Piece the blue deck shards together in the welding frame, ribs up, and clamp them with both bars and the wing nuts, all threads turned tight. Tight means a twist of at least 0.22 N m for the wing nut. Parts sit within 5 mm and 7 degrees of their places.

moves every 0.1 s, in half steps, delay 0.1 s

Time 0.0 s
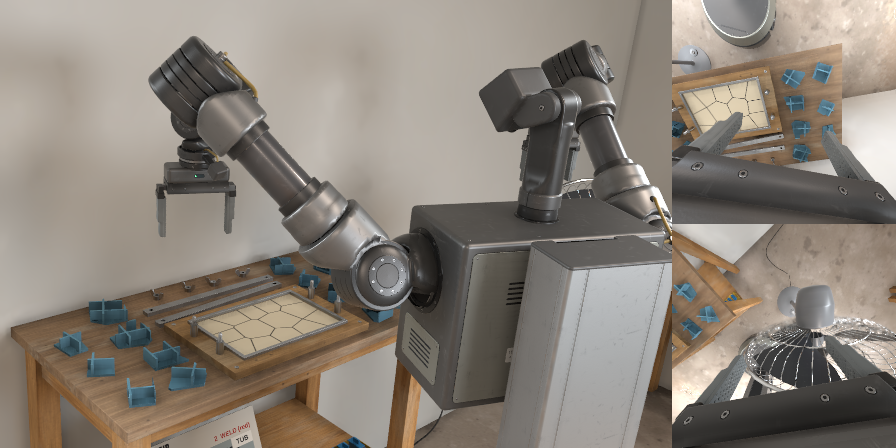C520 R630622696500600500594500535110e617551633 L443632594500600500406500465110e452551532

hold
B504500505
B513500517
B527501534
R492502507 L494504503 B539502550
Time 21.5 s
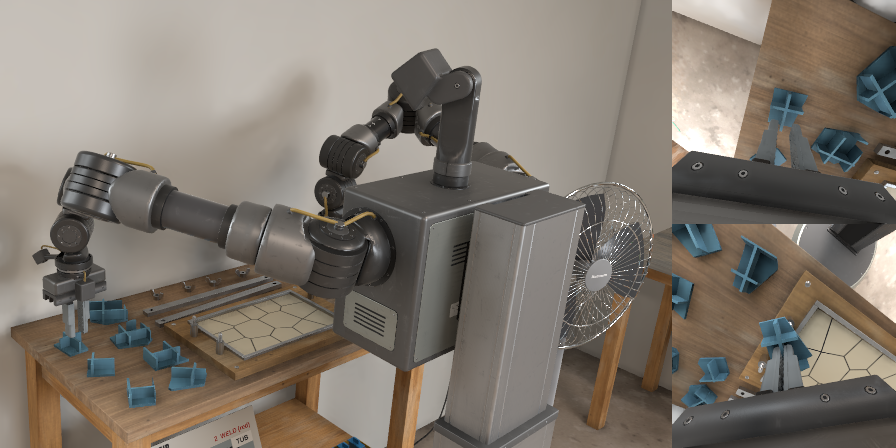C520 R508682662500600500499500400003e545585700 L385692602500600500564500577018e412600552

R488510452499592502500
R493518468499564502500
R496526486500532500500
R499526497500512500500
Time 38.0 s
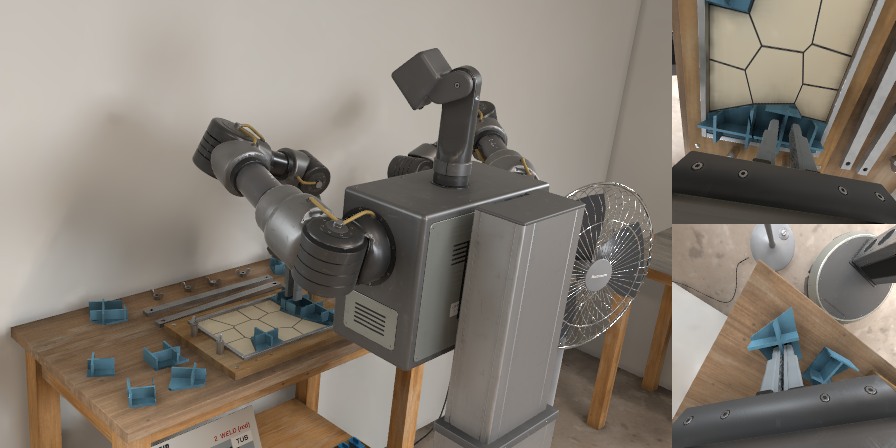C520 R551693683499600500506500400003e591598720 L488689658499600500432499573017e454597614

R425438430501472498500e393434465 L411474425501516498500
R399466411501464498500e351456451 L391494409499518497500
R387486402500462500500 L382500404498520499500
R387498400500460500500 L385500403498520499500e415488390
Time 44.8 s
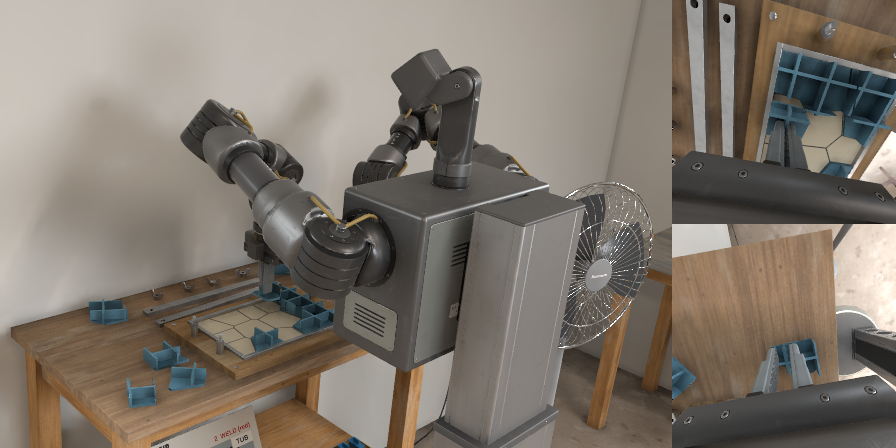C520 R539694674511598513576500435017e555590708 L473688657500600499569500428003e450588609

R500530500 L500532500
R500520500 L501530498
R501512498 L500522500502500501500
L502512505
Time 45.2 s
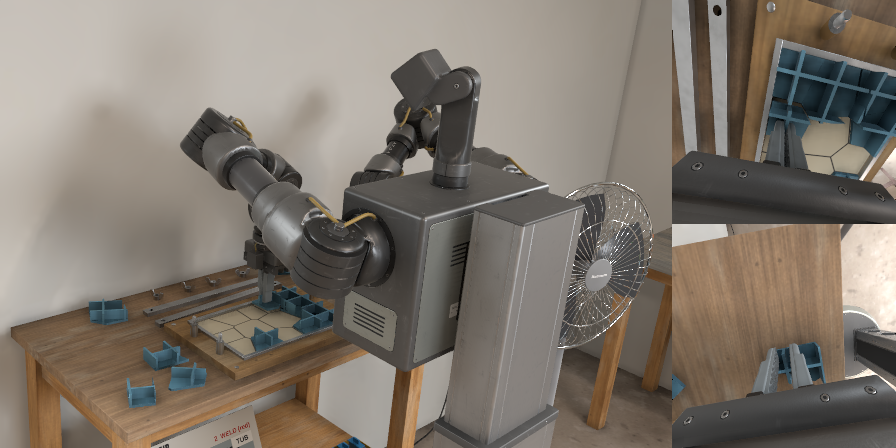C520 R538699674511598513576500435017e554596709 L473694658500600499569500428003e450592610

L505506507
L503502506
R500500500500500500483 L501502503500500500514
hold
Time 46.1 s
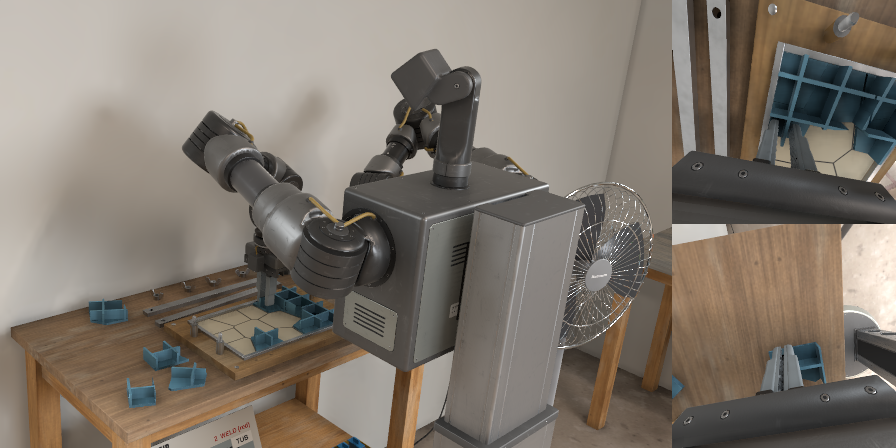C520 R538699674511598513576500435003e554596709 L474695659499600500569500428017e450594611

R500488500 L500486500
R498474499500502500500 L499474497500498500500
R492444493499512502500 L492454486500494500500
R483422481500526504500 L482440467500486500500
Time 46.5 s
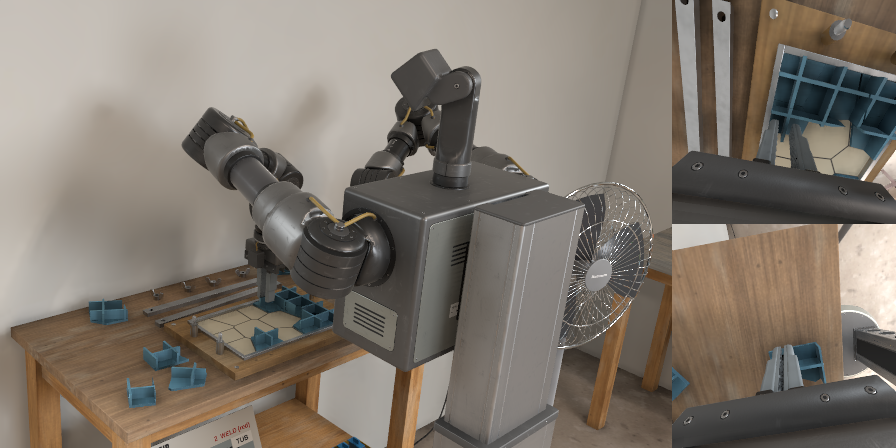C520 R538697674511599513576500434003e554594708 L474693659499600500569500428017e450592610

R457420458500558512500e491424467 L459448434500474500500
R433440432502590517500e460442452 L441474400500464500500
R410466415501612519500e435468445 L428494379500460500500
R399486406499620518500e422494443 L423500372501458498500
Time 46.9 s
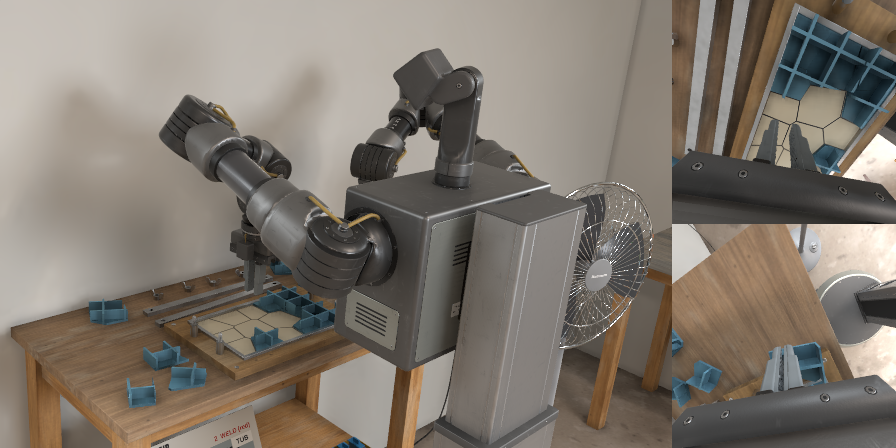C520 R529683665508599510539506408003e553581703 L466684645499600500582501442017e441585600

R398498404496622516500e419508441 L423500372498458499500
R399502402496626516500e420516439 L426500371498456499500
R400500400494626515500e425520437 L426500371498456499500
R400500400492626514500e430524438 L426500371500456500500
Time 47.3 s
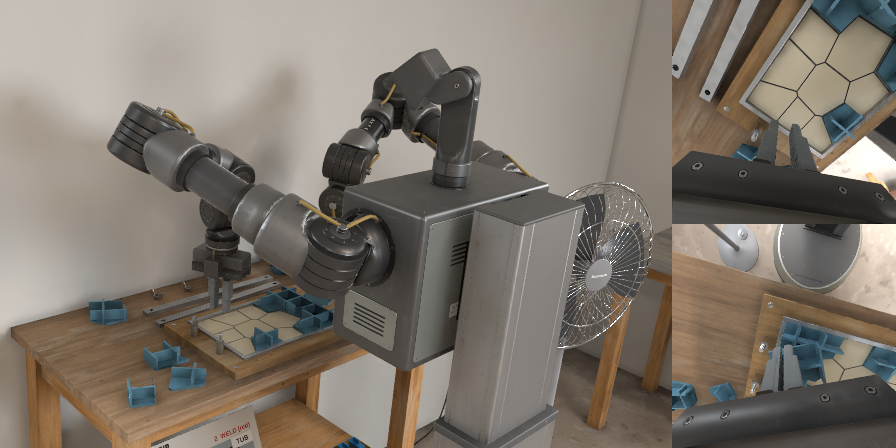C520 R512682649504600504469505405003e537581691 L452684623500600500593500464017e425585577

R397500401490626510500e434528438 L424500370500456500500
R396500403488626509500e438530435 L424500370498458499500
R398500404484624507500 L424500370498458499500
R399500402484624505500 L426502371498458499500e491516344
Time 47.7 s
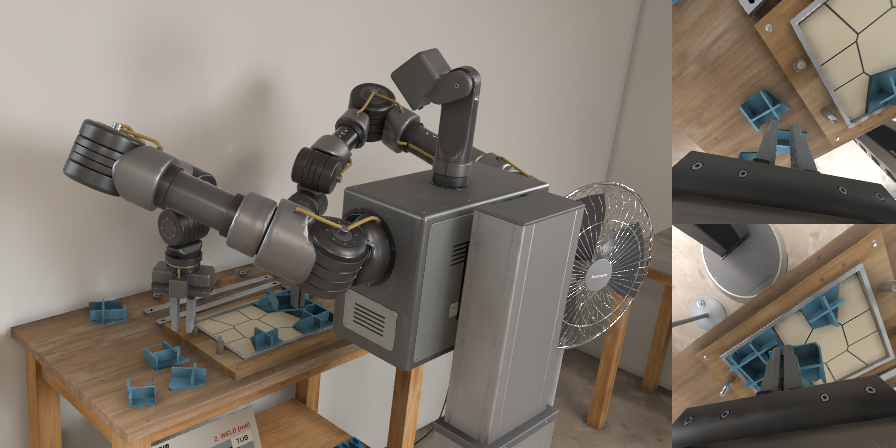C520 R492682630498600498409497460003e524586678 L438684598500600501600500493017e415586548

R401500403483624502500 L427516376499456502500
R404500409483620502500 L433532387499460502500
R420500425484604500500 L449542412497468501500e502564398
R441504446484582500500 L466540442498478499500
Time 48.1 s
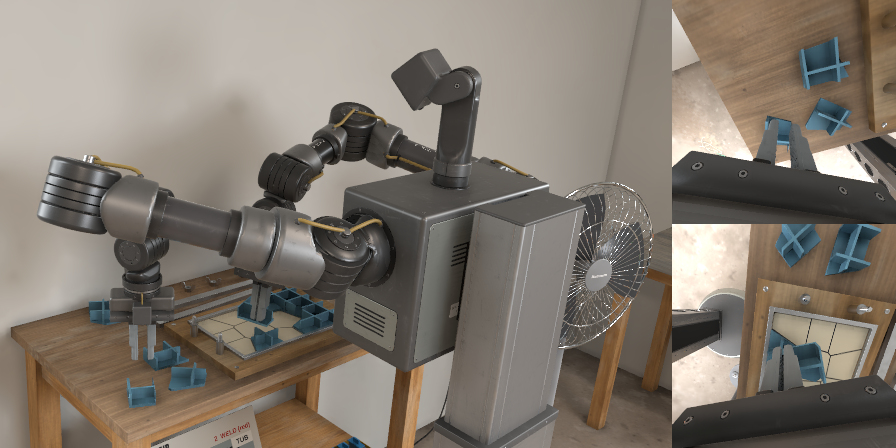C520 R471682609491599491412496548003e513595664 L422688571500600501597500524017e415592519

R467520472490550501500 L483526472499488502500
R489532491495522502500 L495510493499496502500
R499528502
R502514501
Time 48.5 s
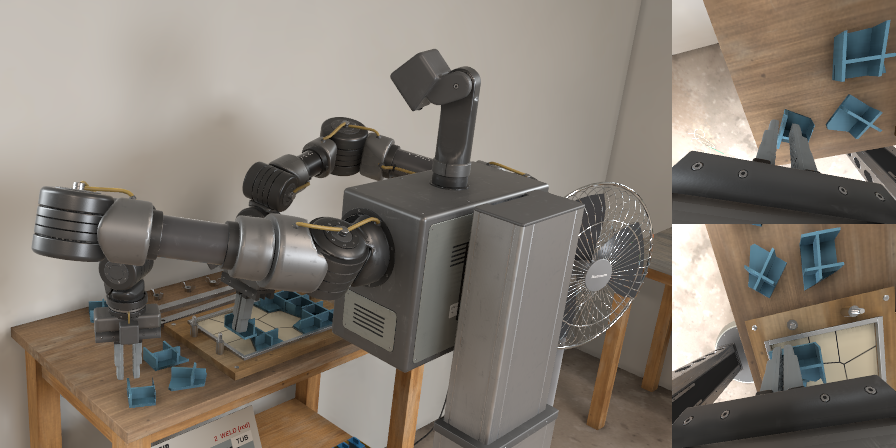C520 R465685604488599488431500572003e510601658 L419693566500600500595500531017e415600510

hold
hold
hold
hold
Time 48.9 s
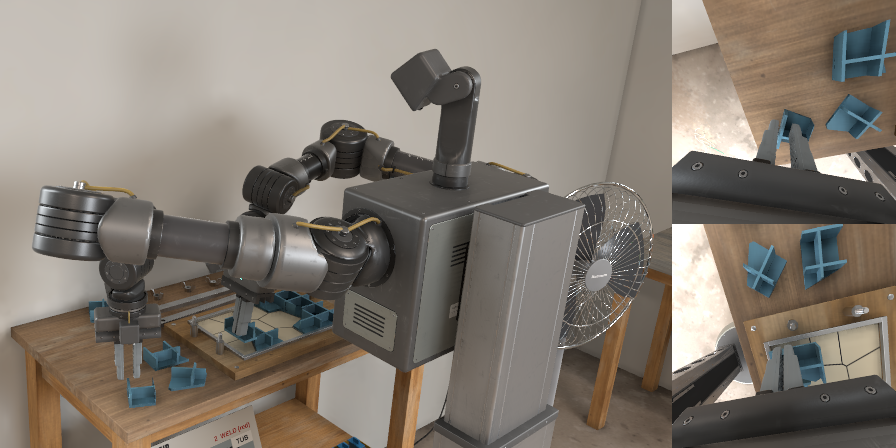C520 R465687604488598488431500572003e510603659 L419693566500600500595500531017e415599510

hold
hold
R500502500 L500502500
R500504500 L500504500
R500506500 L500508500
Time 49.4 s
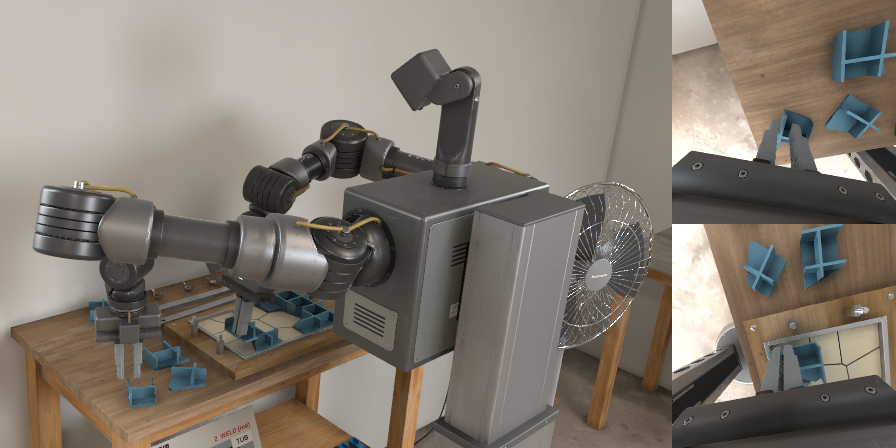C520 R465687604488598488431500572003e510603659 L419693566500600500595500531017e415599511

R500508500 L500508500
R500510500 L500508500
R500512500 L500508500
R500512500 L502508501
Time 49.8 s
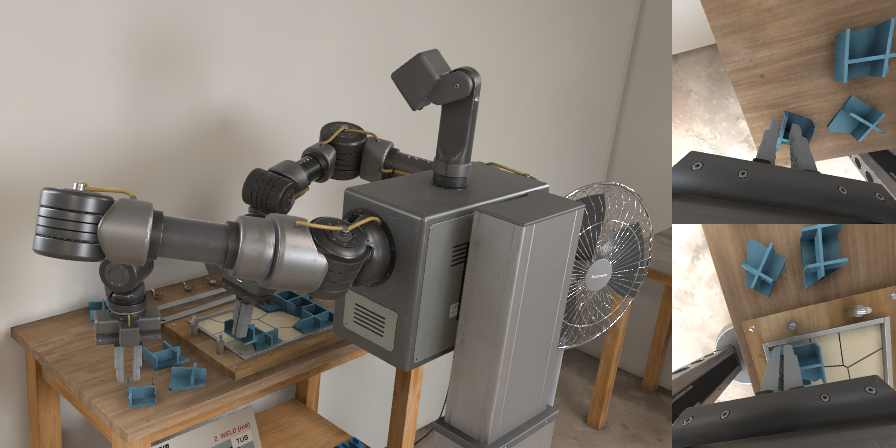C520 R465689604488598488431500572003e509604658 L419694566500600500595500531017e415600511

R500512500 L502508501
R502510501 L502508501
R502512501 L500510500
R502512501 L500508500
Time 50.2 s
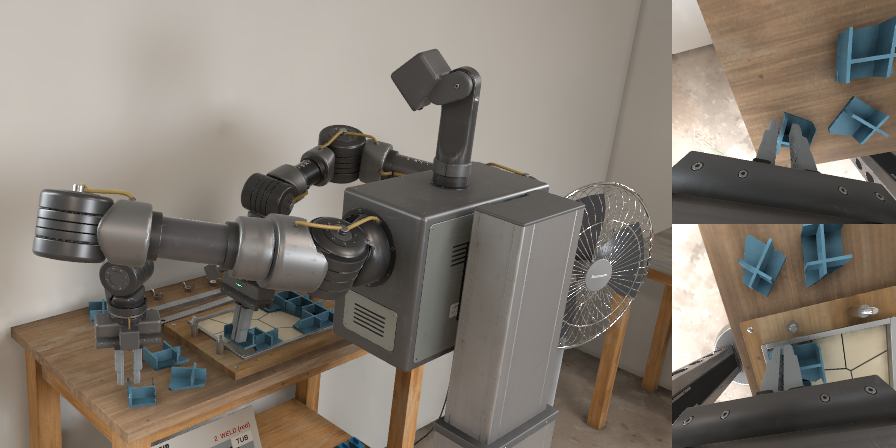C520 R465691604488598488431500572003e509606658 L419696566500600500595500531017e415601511

R500512500 L500508500
R500510500 L500508500e498512499
R500512500 L500510500e498518499
R502510497 L500508500e498516499
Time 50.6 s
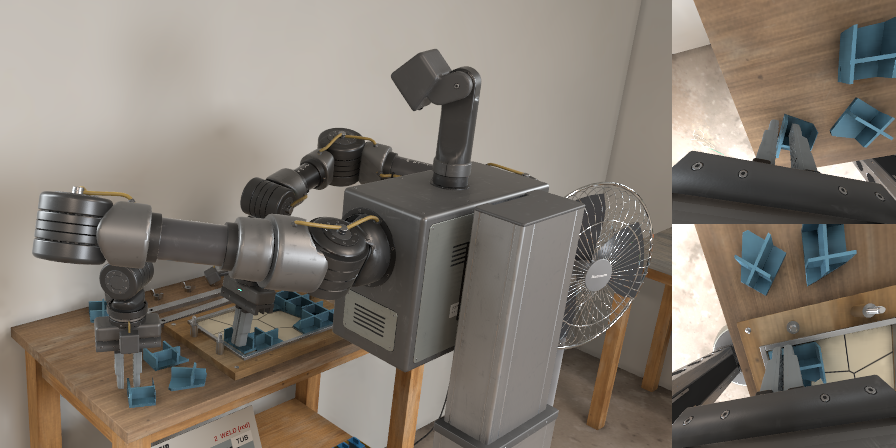C520 R465693604488598488431500572003e509607658 L419698566500600500595500531017e414602512

R504508493 L500508500
R504502493 L500506500
R505502496
R499500502 L502496501
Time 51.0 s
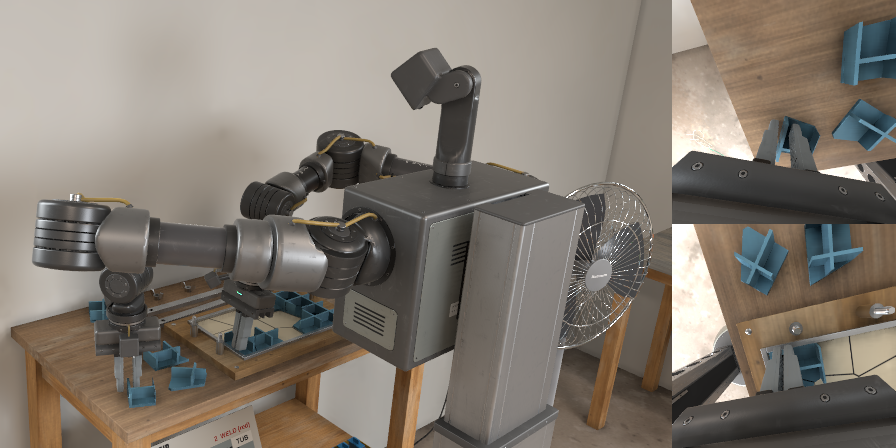C520 R465695603488598488431500572003e509608658 L419699566500600500595500531017e414605511

hold
hold
R502500501 L500500500
hold
hold
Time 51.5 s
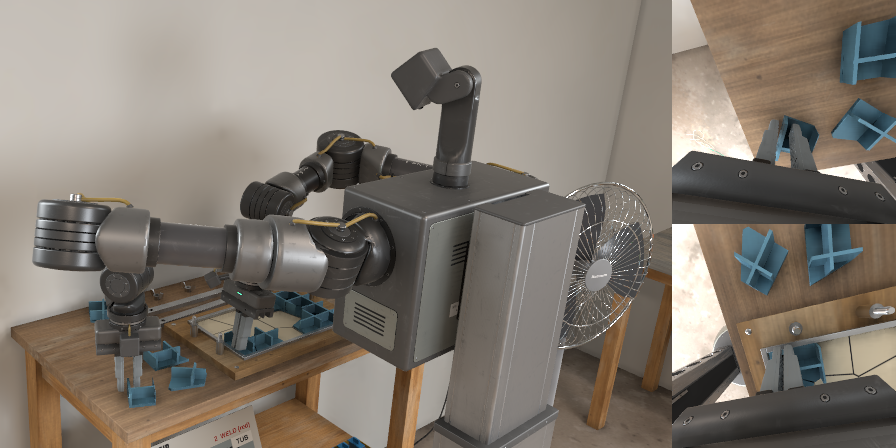C520 R465695603488598488431500572003e509608658 L419699566500600500595500531017e414604511

R503500499
L500502500
R504500497
R501500498500500500514 L501502498500500500483
hold
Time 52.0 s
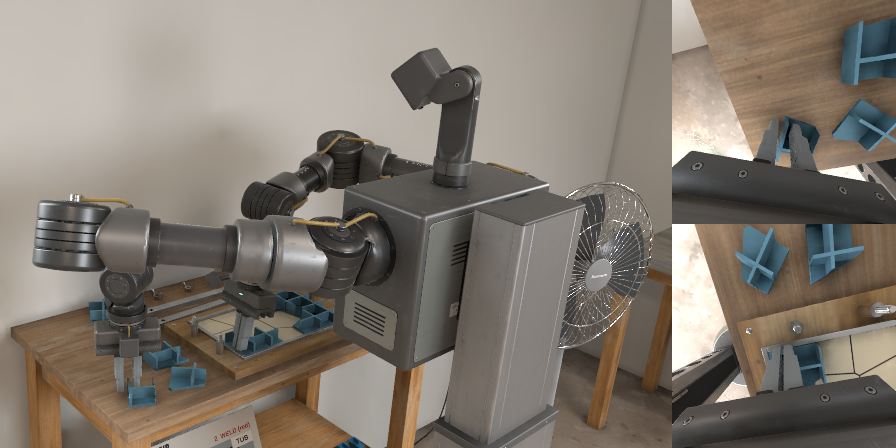C520 R466695603488598488431500572003e509609658 L419699566500600500595500531017e414605511

R501500498
L502500501
R500498500 L502498501
R500488500 L501490503
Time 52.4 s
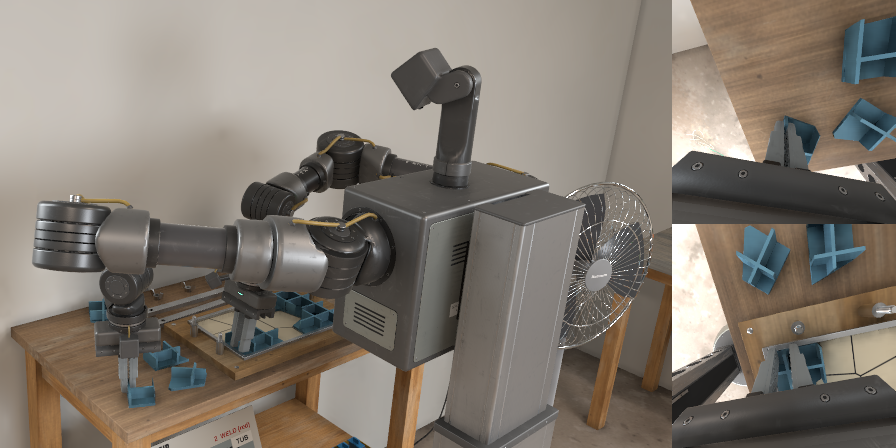C520 R466695603488598488431500572017e509609658 L419699566500600500595500531003e414605511

R501476503 L502474505500504500500
R504466509502494501500 L513444521500514500500
R510468526503482502500 L528420543500526500500
R521480560508458502500 L550420579500542500500
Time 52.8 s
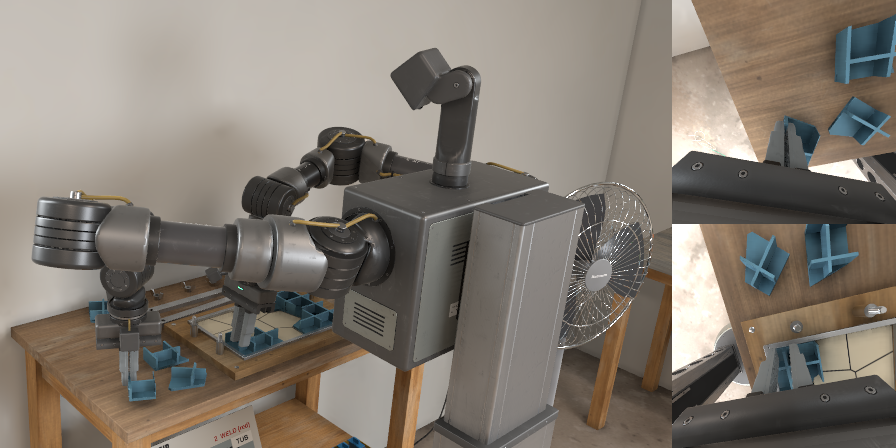C520 R466691603488599488430500571017e509606659 L420695567500600500596500528003e414602511

R532492598510436503500 L567438606500554500500e494438621
R540498628512422502500 L577466624498562499500
R547500641512416502500 L579486629498564499500
R548500644512414502500e565460589 L580498627500562500500
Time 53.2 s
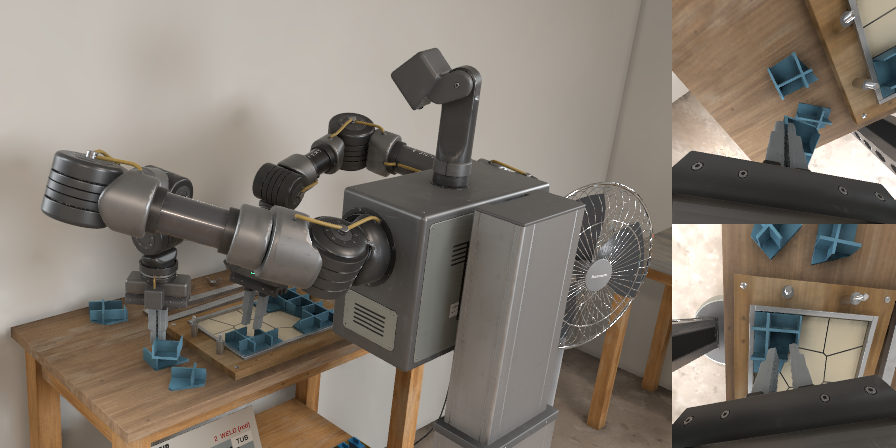C520 R471688619490599490409495541017e515600671 L431682585500600500600500495003e413591532

R549500642512414502500 L581500626503562499500
R547498641513414501500 L580500623503562499500e540486649
R549498645512412500500 L580502623501562498500
R548500644510414499500 L565508605500556500500
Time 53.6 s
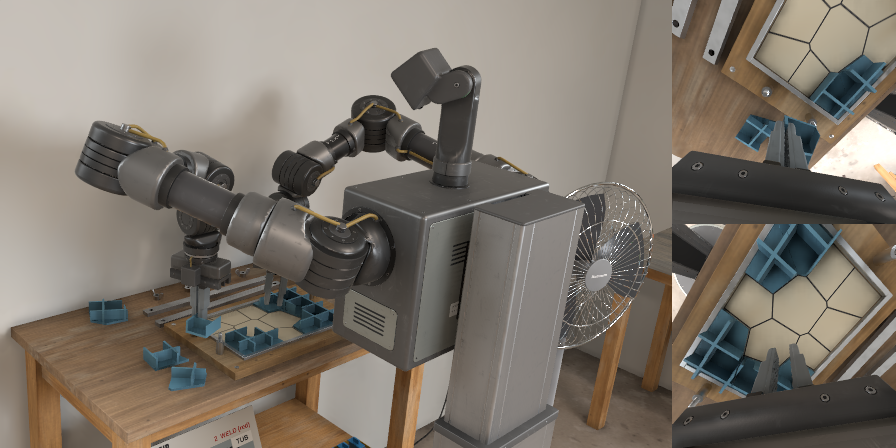C520 R480688647493600493402492484017e528593687 L447682610500600500589500454003e418588562

R548500647510412499500 L551516584500546500500
R546500643510412499500e563472542 L528524548502528501500
R546498643508412498500e560472536 L513526519503514499500
R544500637508414498500e556490536 L502518501
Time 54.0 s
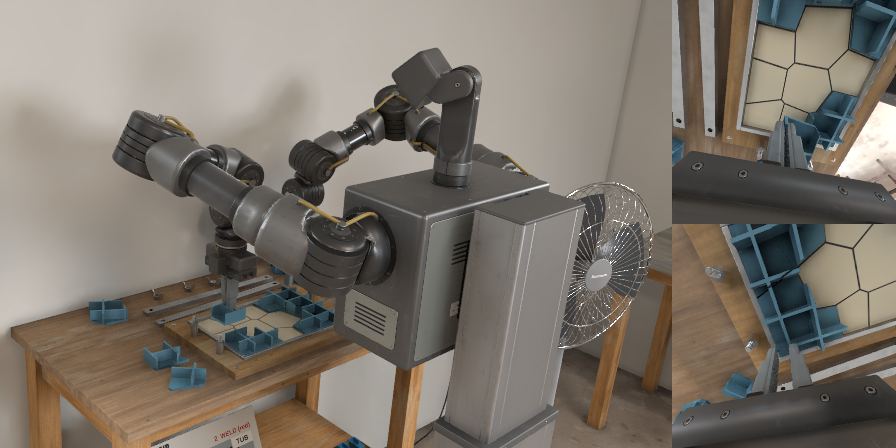C520 R489689675496600496427495432017e541588698 L457685627500600499571500429003e426589582

R540504628506418497500e551514540
R533516601506432497500e536530534
R523526566504452497500e520536525
R511522529503474499500e508530514
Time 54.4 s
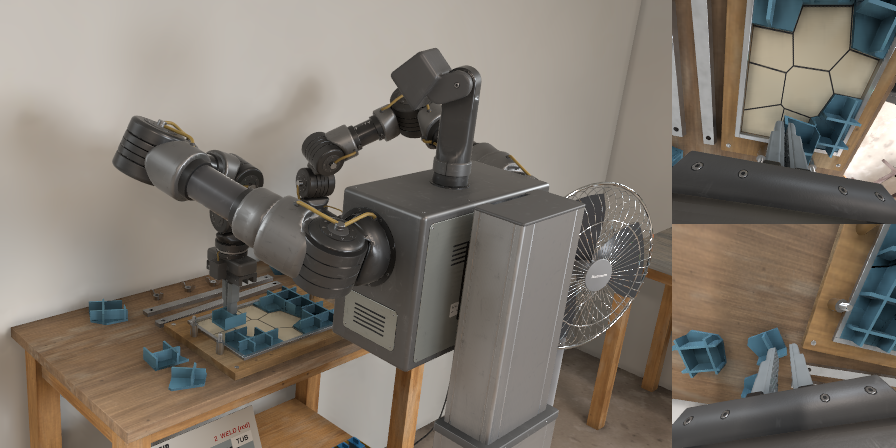C520 R497690700499600499471499404017e551589705 L457687627500600500569500428003e425591582

R504510509e504522509
hold
hold
hold
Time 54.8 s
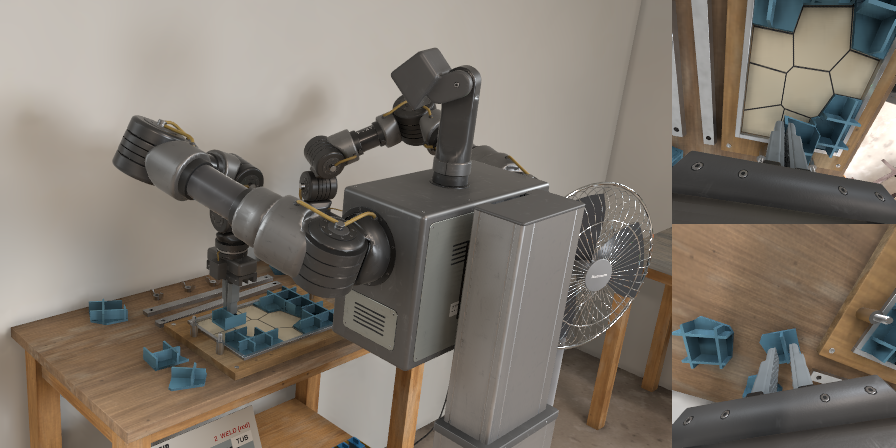C520 R498692703500600500483500402017e553593708 L457687627500600500569500428003e425591582

hold
hold
R498500499 L500500500
R498504499 L500502500
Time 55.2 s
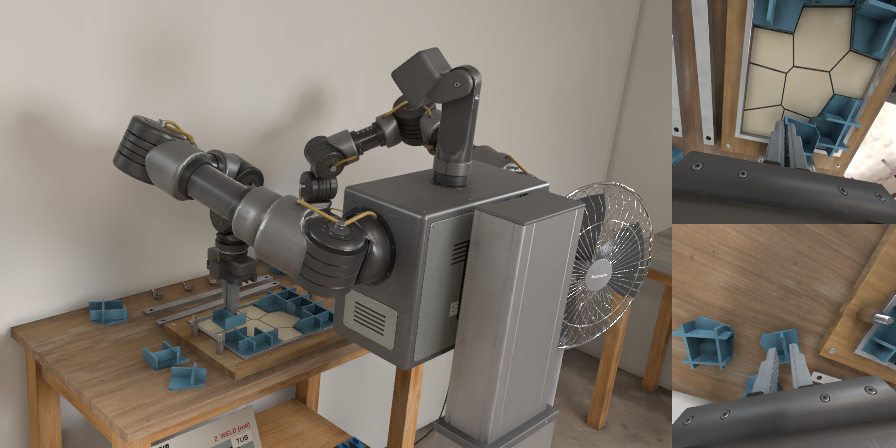C520 R498693703500600500482500402017e553594708 L457687627500600500569500428003e425591582

R498514499 L499508502
R500526500 L499516502
R500530500 L500526500
R500528500 L500532500
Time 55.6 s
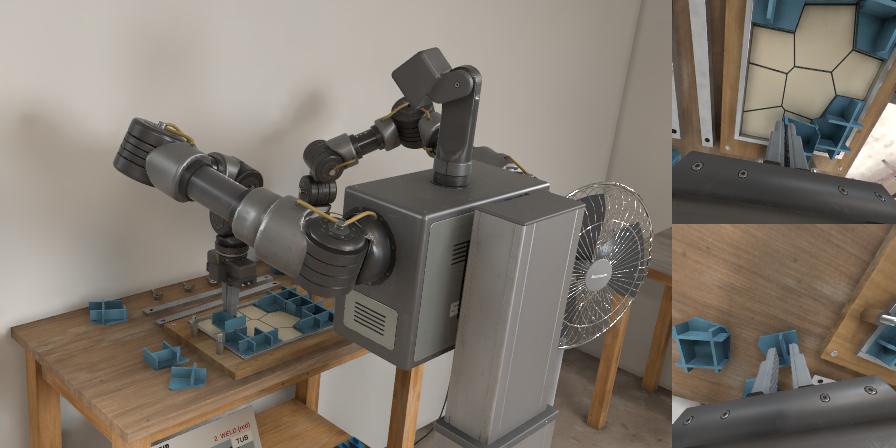C520 R498696703500600500482500402017e552595708 L457689627500600500569500428003e425592583

R500520500 L499530497
R500512500 L499522497
R500504500500500500500 L500512496
L501504494
